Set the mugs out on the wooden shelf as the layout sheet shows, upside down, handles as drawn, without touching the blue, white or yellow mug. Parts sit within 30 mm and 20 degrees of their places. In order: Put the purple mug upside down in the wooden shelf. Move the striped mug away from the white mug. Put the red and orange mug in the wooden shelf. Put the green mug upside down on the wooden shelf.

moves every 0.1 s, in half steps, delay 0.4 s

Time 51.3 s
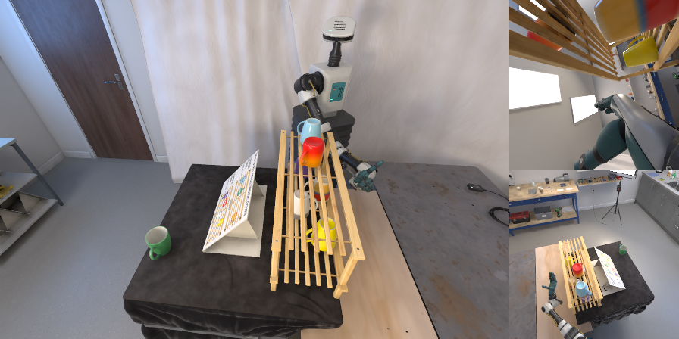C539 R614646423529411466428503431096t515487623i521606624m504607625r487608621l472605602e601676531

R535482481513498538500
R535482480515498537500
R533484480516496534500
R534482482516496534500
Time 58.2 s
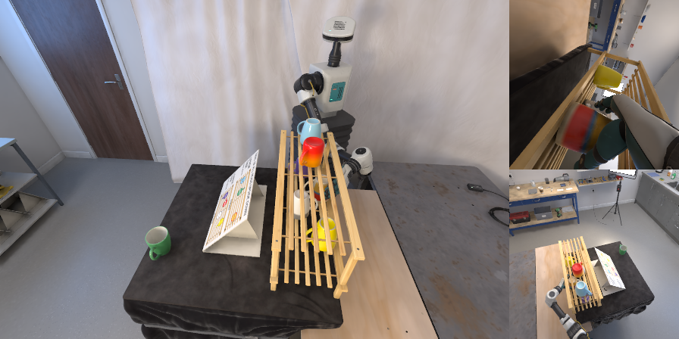C539 R571677433410542508491500400096t515487623i521606624m504607625r487608621l472605602e595675526

Rt500505501i500495501m500494500r500495501l500496502
hold
Rt500504501i500496500m500494500r500495500l500496502
Rt499509501m500494500r500495500l500495503
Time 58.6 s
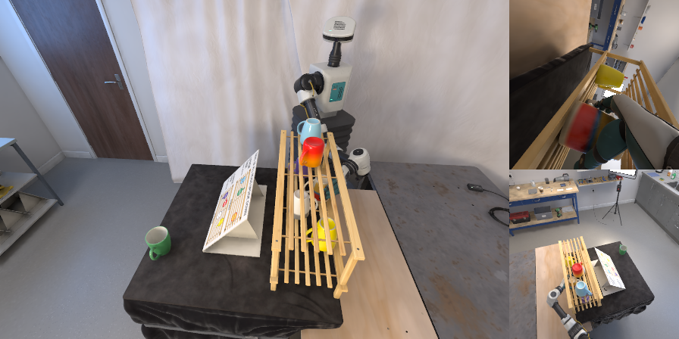C539 R569679433410543507492500400096t515487623i521606624m504607625r487608621l472605602e594676527

Ri500507498m500494500r500495500l500494503
Rt500506500m500494500r500494500
Rt500505500m500494500r500495500l500496501
Rt500499500m500495500r500495500l500495501
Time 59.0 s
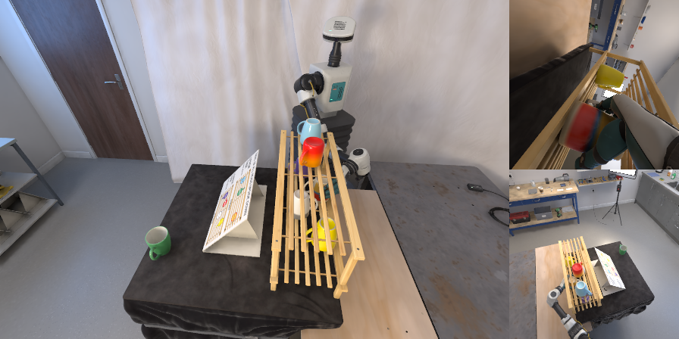C539 R569679433410543507492500400092t515492624i521597627m504601625r487602621l473597606e594676527

Rm500495500r500495500l500498500
Rm500495500r500495500l500502499
Rm500495500r500495500
Rm500495500r500495500
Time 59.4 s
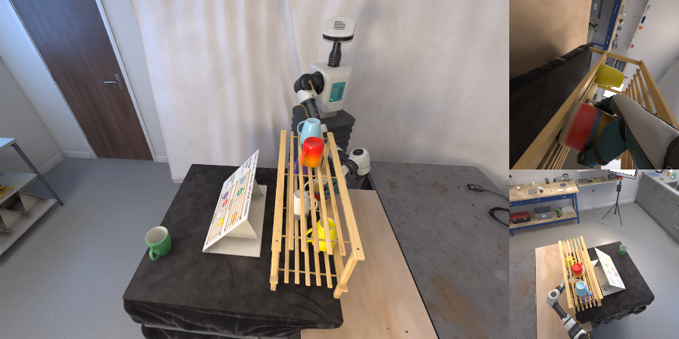C539 R569679433410542507492500400083t515499624i521603625m504592625r487595621l473589609e594676527

Rt500501500m499500500r500499500l499505499
Rt500515502i500494502m500497500r500503500
Rt501529500i500487503m500493499r500503500
Rt502539497i500482503m500489499
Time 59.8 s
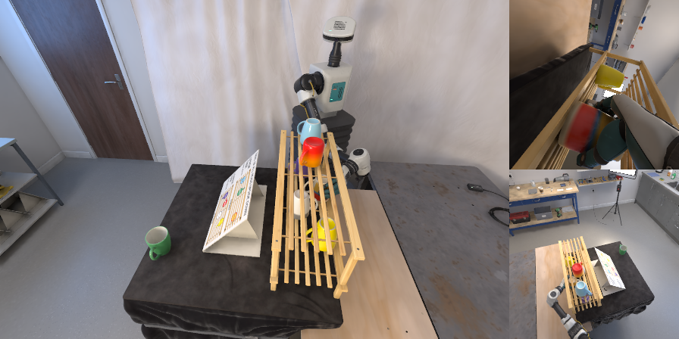C539 R569679433410542507492500400083t515497624i521603625m504587625r487589621l473588610e594676526

R501482502t502535497m500486498
R501456502
R503446501498502501500
R503464503
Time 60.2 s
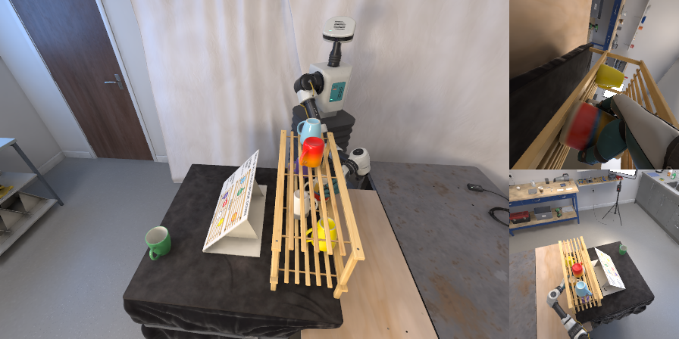C539 R569679433410543507492500400075t515502625i521596627m504588625r487590621l472592608e594676527

hold
R502494504
hold
R525494497
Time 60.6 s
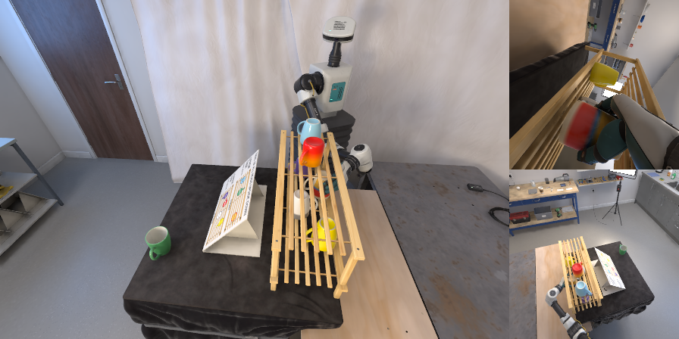C539 R569672433410543508491500400074t516502625i521595627m504587625r487590621l472592608e595675525

R566496491
R601494484t499535496
R612492479
R606480477497498499500
R599464476494496496500
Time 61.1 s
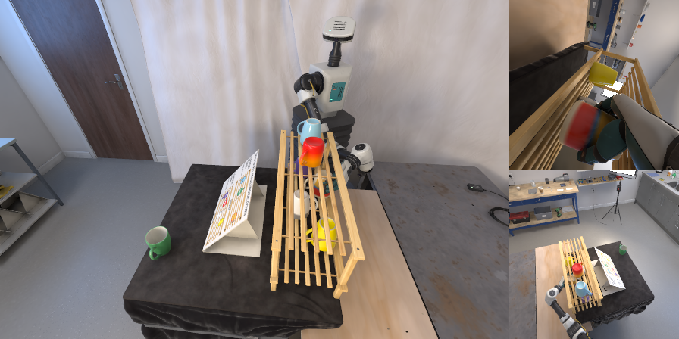C539 R571672433410542508491500400074t516502625i521595627m504587625r487590621l472592608e596674524

R582442473489496494500
R560420468486494493500
R536402463484494490500
R516394464483494488500
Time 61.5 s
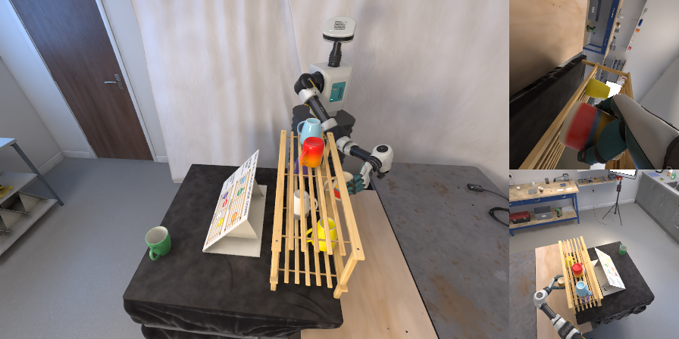C539 R593671428410542507492499400074t515502625i521595627m504587625r487590621l472592608e608662520

R501392464483492488500
R492392464485492487500
R483392464486492484500
R475394465488492484500
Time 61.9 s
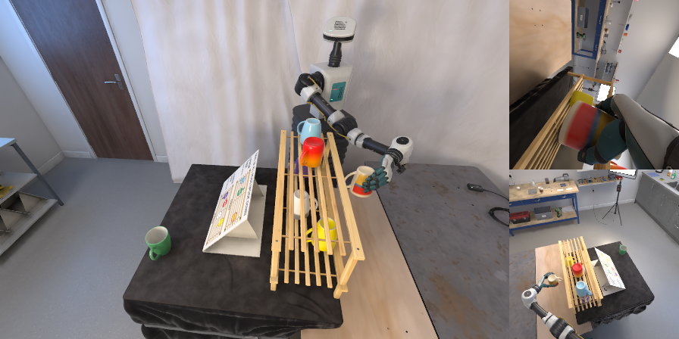C539 R606656421412547500495491401074t515502625i521595627m504587625r487590621l472592608e614647514

R465396468488494484500
R457396469487494482500
R450402473488496484500
R443406478488498484500
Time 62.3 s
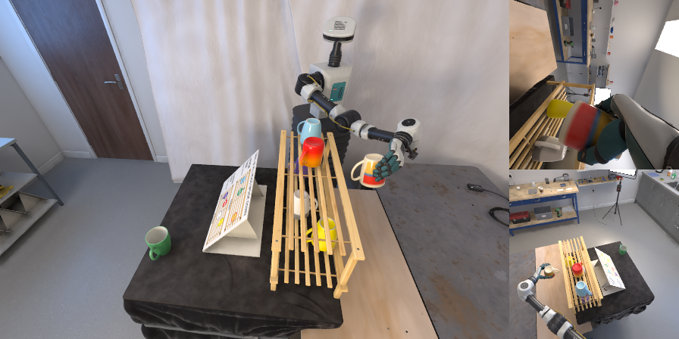C539 R605637413416554492498481402074t515502625i521595627m504587625r487590621l472592608e613635508

R437408483486498484500
R431408488486500484500
R428412492485502487500
R426414497485504487500
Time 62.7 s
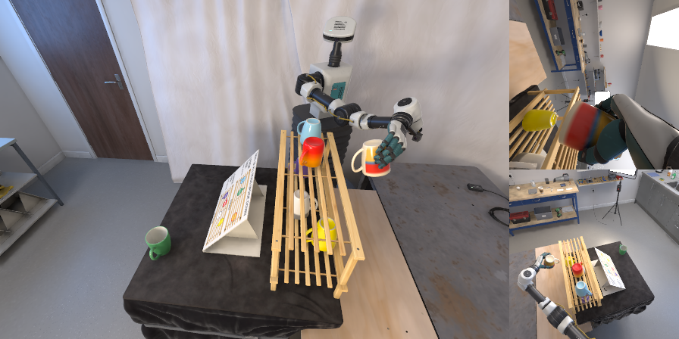C539 R596615404425564482499472404074t515502625i521595627m504587625r487590621l472592608e608623503

R424416502484506490500
R423416505482506491500
R422418508482506491500
R421418510481506493500
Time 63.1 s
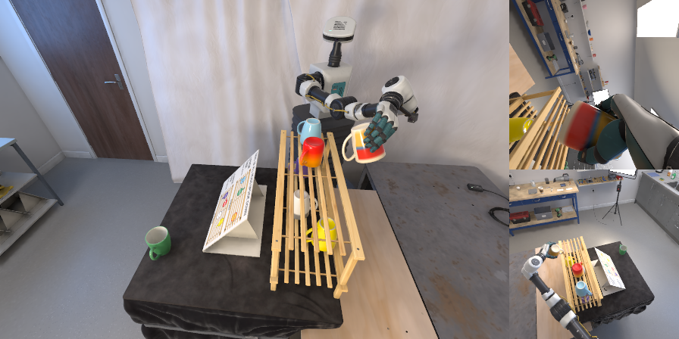C539 R582597399433570476495463407074t515502625i521595627m504587625r487590621l472592608e600613499

R421418510482504495500
R422420512480504496500
R421422510480502496500
R422424508479500497500
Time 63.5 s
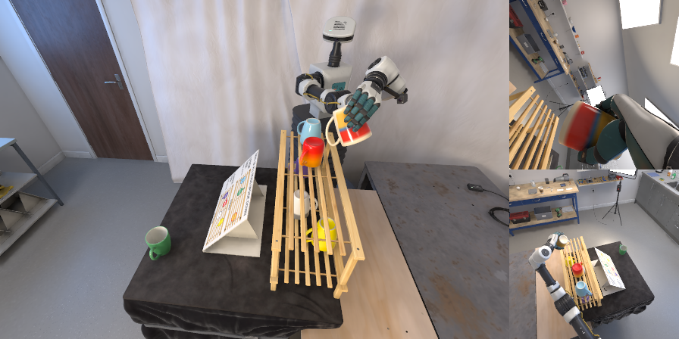C539 R565581399437572470488454412074t515502625i521595627m504587625r487590621l472592608e591605497

R418422505478498499500
R417426501477494498500i498489502m501488499
R415430502476490496500
R412434505474490492500
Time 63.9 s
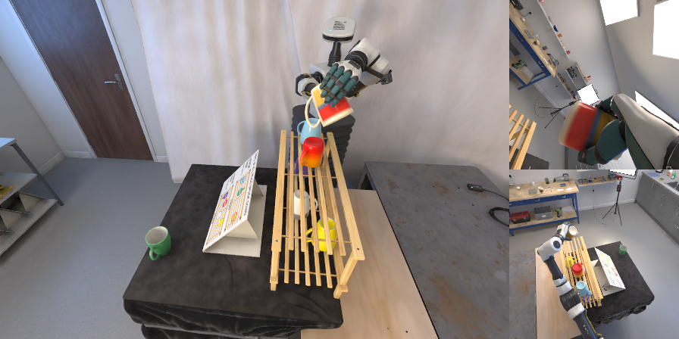C539 R548565399439570463484443420074t515502625i521595627m504587625r487590621l472592608e582597496

R408438516473492488500
R407444528475494485500
R408448540476496482500
R412452552478500481500
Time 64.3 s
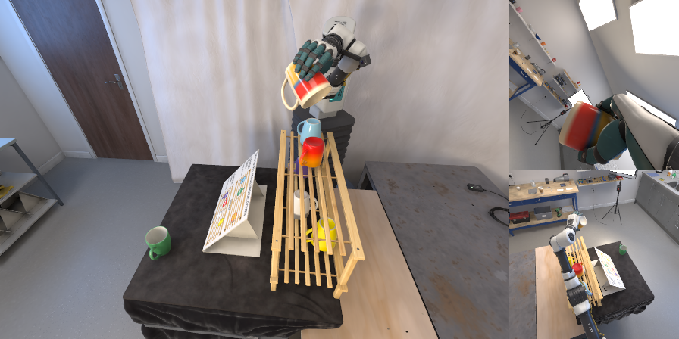C539 R530550398443564449485431429073t515503625i520594628m504588626r487590621l472592608e572588498

R433462546484502485500
R471478527492502493500
hold
hold
